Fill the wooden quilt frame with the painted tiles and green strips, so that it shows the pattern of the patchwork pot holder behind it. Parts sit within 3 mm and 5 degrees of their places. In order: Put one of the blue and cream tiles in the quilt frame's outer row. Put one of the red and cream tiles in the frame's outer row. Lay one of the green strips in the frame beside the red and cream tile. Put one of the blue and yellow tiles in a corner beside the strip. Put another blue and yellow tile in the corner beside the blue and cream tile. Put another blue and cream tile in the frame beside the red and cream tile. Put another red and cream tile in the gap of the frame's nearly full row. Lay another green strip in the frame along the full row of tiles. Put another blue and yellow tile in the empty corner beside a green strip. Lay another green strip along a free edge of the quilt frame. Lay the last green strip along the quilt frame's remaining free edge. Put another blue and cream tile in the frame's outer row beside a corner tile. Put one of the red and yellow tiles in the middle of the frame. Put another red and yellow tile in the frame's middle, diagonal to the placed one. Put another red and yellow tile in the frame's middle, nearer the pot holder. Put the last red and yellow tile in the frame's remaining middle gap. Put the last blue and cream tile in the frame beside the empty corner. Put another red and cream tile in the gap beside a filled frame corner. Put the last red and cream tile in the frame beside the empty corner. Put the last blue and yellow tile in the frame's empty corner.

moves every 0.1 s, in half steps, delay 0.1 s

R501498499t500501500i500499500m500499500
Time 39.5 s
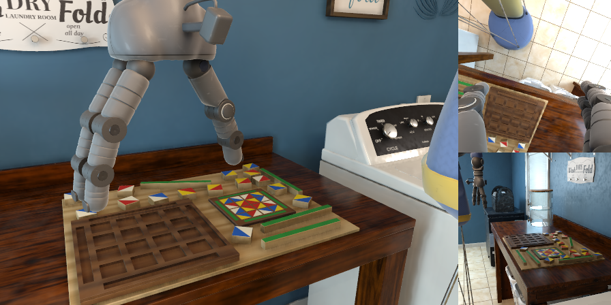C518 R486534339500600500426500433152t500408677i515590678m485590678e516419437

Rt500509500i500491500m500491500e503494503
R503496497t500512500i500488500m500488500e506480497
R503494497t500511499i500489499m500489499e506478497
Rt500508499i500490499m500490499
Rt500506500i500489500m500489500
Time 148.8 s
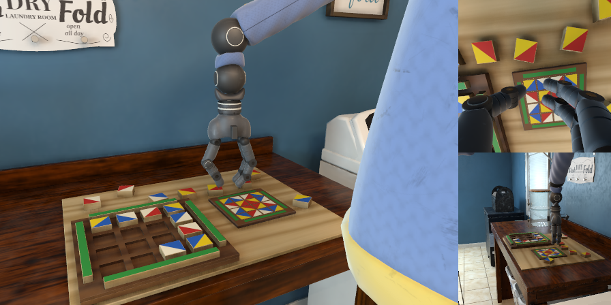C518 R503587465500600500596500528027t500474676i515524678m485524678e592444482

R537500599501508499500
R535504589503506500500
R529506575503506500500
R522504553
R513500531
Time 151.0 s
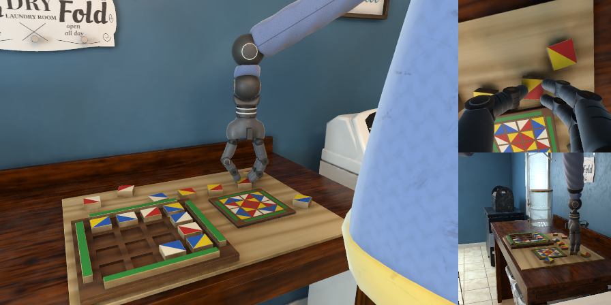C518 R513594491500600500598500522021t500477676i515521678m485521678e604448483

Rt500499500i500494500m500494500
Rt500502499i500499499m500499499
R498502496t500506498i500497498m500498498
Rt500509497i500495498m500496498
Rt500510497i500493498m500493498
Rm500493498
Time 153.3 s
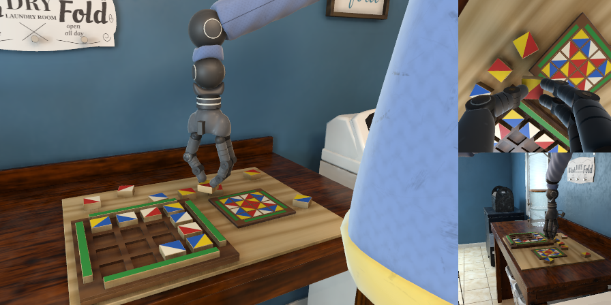C518 R487583454500600501590500457019t500478677i515519678m485519678e582448480

R435496405499548501500
R439500404500548500500
R439496407500548500500
R441500411500546500500
R447504419500542500500
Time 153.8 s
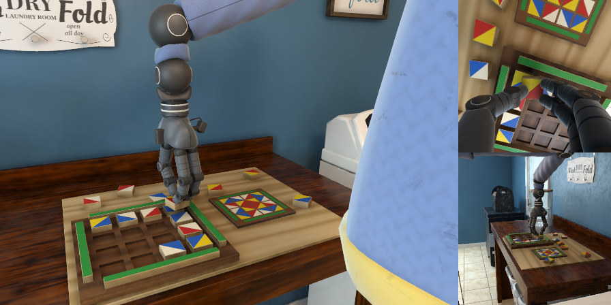C518 R471582430500600500564500423019t500478677i515519678m485519678e561454475

R460510437499530501500e445524477
R474518457500520500500e464520483
R488518478500512500500e481520491
R495514490e493514496
R499504499
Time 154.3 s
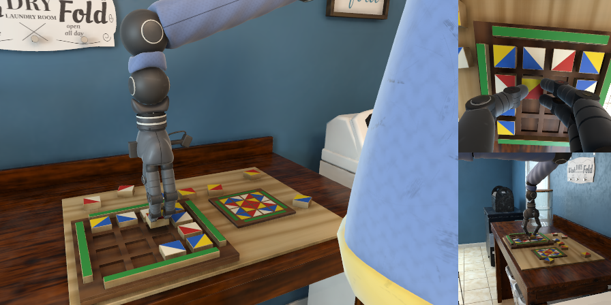C518 R463587419501600500546500411019t500478677i515519678m485519678e548460470

hold
hold
hold
R500502497
R500508497500502500500
R500512497
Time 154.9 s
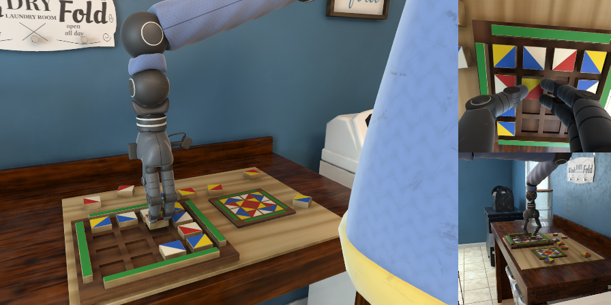C518 R463587419500600500546500411019t500478677i515519678m485519678e547460469

R500510497
R500508497
R500506497
R500504497
hold
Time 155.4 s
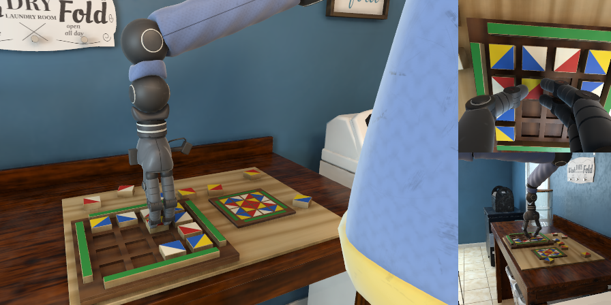C518 R463590419500600500545500411019t500478677i515519678m485519678e547462469

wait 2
R500496497t500506498i500496498m500496498
Rt500500499i500502499m500502499
R500494497t500496500i500505500m500505500
R501488496i500506500m500506500
R501484499
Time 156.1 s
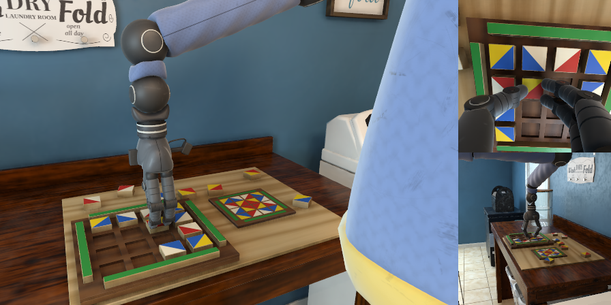C518 R463590419500600500546500411023t500476676i515522678m485522678e547462469

R503480508i500502500m500502500
R505480521m500499500
R509484543i500499500m500499500
R513492563
R515496581
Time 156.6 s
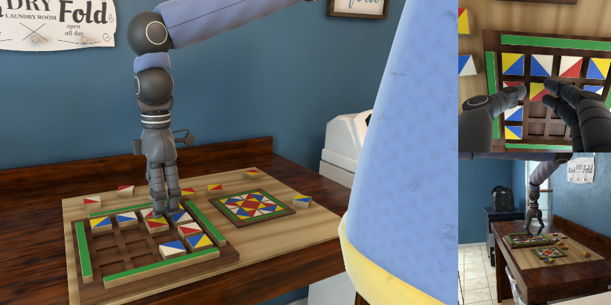C518 R464587424500600500546500411028t500474677i515525678m485524678e551460471

R517498588
R518498590e542490516
R518498590501502501500e542492516
R517498588e539492514
R520502585
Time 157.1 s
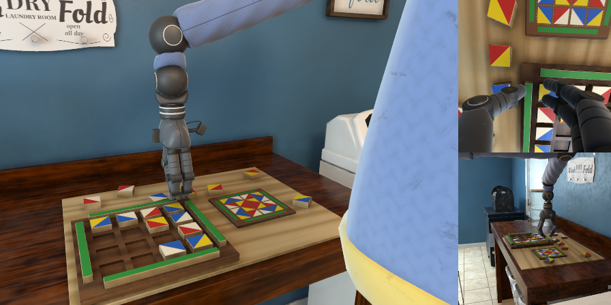C518 R469587449500600500545500411028t500474677i515524678m485524678e563457476

R517500583
R516506569
R511504548
R506502529
hold
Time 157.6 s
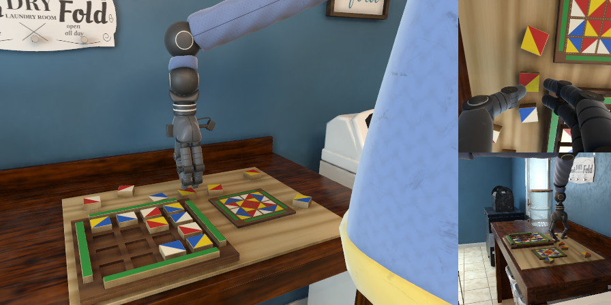C518 R473588467500600499545499411028t500474677i515524678m485524678e570457478

hold
hold
hold
R497512500
R497524503501498501500
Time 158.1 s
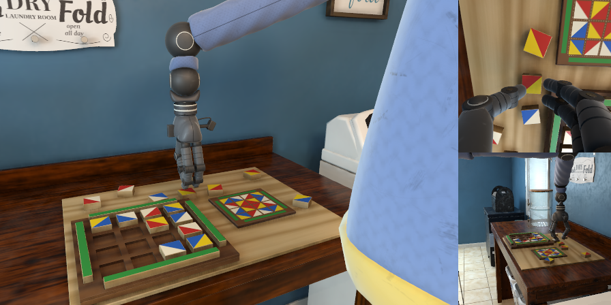C518 R473589468500600500545500411028t500474677i515524678m485524678e571457478

R499528499
R500520497
R500510497
hold
hold
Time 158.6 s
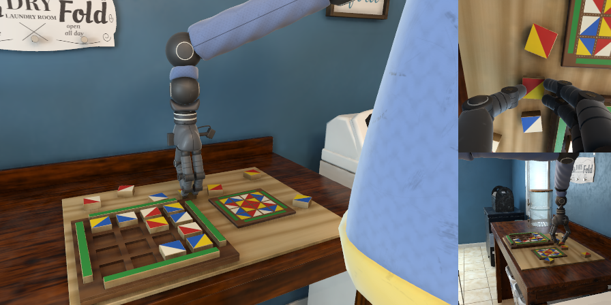C518 R472594469499600500546501411027t500474677i515524678m485524678e570460478

Rt500505500i500495500m500496500
hold
Rt500505500i500495500m500496500
Rt500505500i500494500m500495500
Rt500505500i500494500
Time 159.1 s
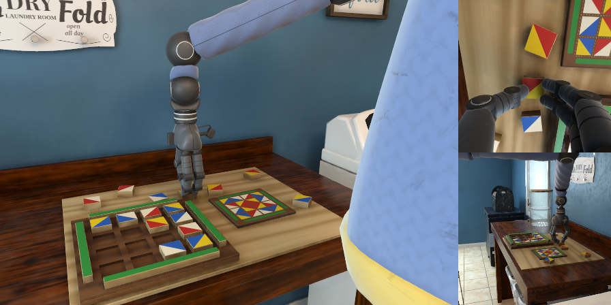C518 R472594469499600501546501411020t500479677i515521679m485520678e570460478

Rt500500499i500493500m500501500
R500502497t500500499i500492499m500500499
Rt500504498i500496498m500497499
Rt500508498i500495498m500495499
Rt500511497i500493497m500493498
R500502497500500500500t500511497i500492497
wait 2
R501492496
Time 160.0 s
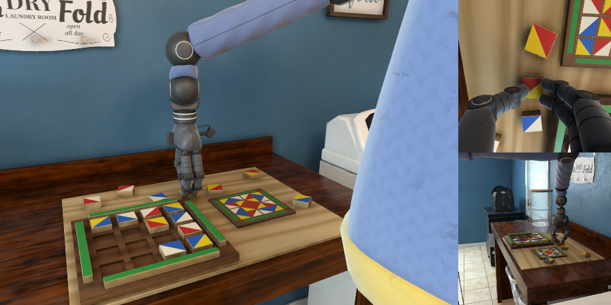C518 R472594469500600500545500411019t500478677i515520679m485520678e569460478

R501480496
R500462497
R498450493e501470501
R496450478e496470502
R492460461e491486498
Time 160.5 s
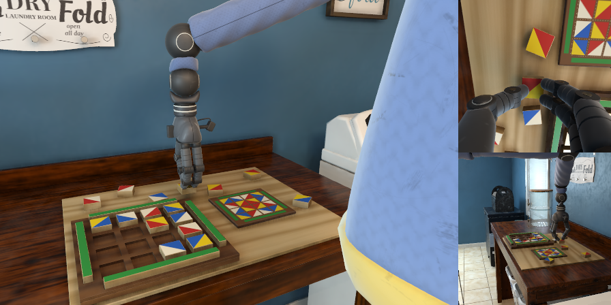C518 R472588469499600500545501411019t500478677i515520679m485520678e571456478

R487476437e480496495
R481492417
R477496403
R478498399
R478498396
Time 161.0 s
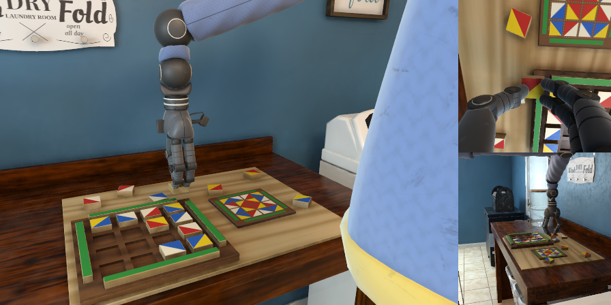C518 R469583455499600501545501411019t500478677i515520679m485520678e565454476

R478496396
R477496395
R477498395e445508477
R477498395e441508476
R478498396e441512473
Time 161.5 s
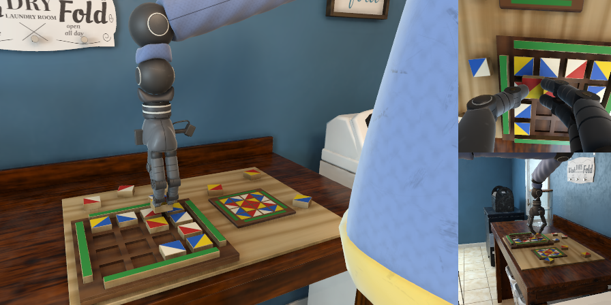C518 R463583426499600501545501411019t500478677i515520679m485520678e551457471

R480496403499500501500e446512473
R482504410
R485512433
R491522454
R495518476
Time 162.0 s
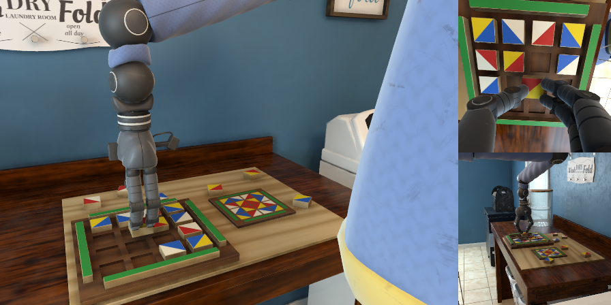C518 R457584403499600500545501411019t500478677i515520679m485520678e537460464

R498514490
R500506497
hold
hold
R500504494
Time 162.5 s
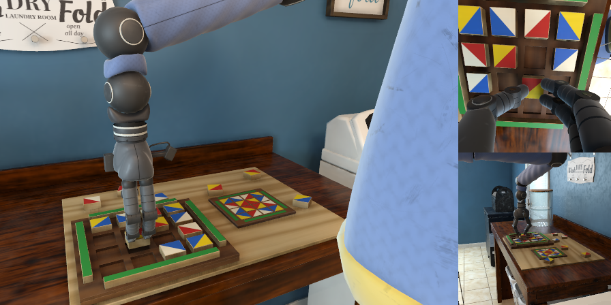C518 R457587400499600500545501411019t500478677i515520679m485520678e535463463

R500510494500498500500
R498512496
R500510497
R500508497
R500508497
